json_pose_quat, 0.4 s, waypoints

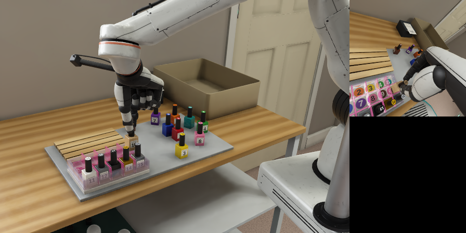R 382 475 145, 1 0 -100, 82 -57 1, 3, tips 21 48 176, 23 81 178, 9 64 89, -14 61 79, -31 59 72. Camera -487 717 593, 83 -35 -43, -37 -93 4
{"arm": {"position": [0.382, 0.475, 0.145], "rotation": [0.002, 0.885, 0.466, 0.002], "gripper": 0.003, "thumb": [0.021, 0.048, 0.176], "index": [0.023, 0.081, 0.178], "middle": [0.009, 0.064, 0.089], "ring": [-0.014, 0.061, 0.079], "little": [-0.031, 0.059, 0.072]}}

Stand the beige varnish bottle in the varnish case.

{"arm": {"position": [0.382, 0.475, 0.126], "rotation": [0.003, 0.885, 0.465, 0.002], "gripper": 0.000, "thumb": [0.022, 0.058, 0.173], "index": [0.025, 0.071, 0.175], "middle": [0.009, 0.063, 0.090], "little": [-0.030, 0.059, 0.072]}}
